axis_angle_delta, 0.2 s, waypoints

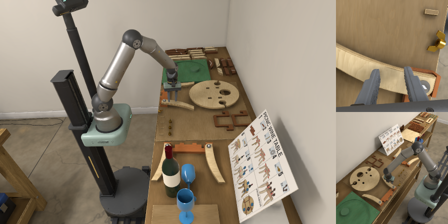R 413 241 70, -6 -16 -99, -98 -20 9, 36. Base. Camera 501 -976 929, -8 78 -62, 100 4 -8

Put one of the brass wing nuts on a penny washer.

position: -0.4 -4.9 -0.5; rotation: 0.68 -0.12 0.73 4.1
base: 0.0 0.0 0.0
